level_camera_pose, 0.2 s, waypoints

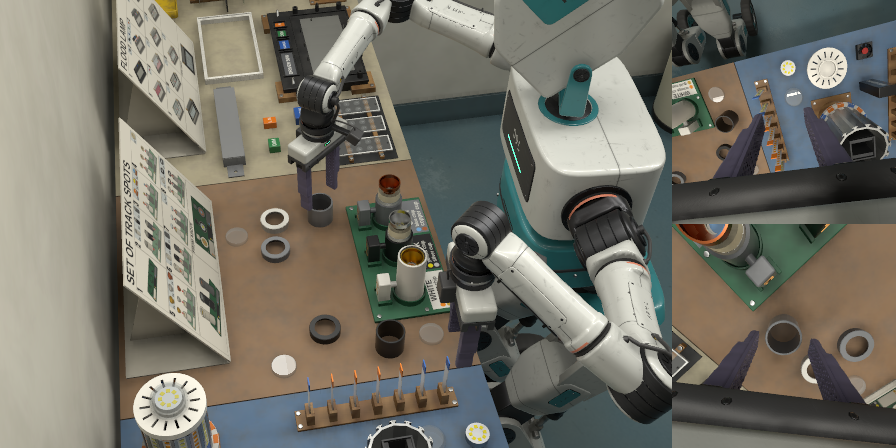R -38 1346 1321, 0 100 -1, -64 -1 -77, 69. L 188 1155 812, 0 100 0, 9 0 -100, 55. Base. Camera 1422, 0 74 68, 100 0 0
R491837580500600499436499423069 L547789453500600500509500400055 B500500500

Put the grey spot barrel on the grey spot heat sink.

R490837580500600500436500423069
